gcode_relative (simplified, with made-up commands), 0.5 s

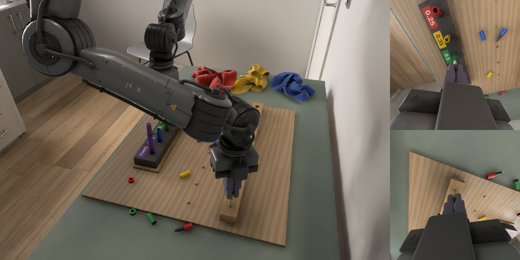R 327 -263 891, 0 0 -100, -87 -50 0, 7. L 62 -18 944, -1 -1 -100, 87 -50 0, 7. Base. Camera 397 -755 1426, -25 77 -59, 95 30 -1

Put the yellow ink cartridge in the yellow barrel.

T1 G91 G1 X0.0 Y0.0 Z0.6 A0.0 B0.0 C0.0 S0.0
T2 G91 G1 X0.0 Y0.0 Z-37.9 A0.1 B-0.4 C0.1 S20.6
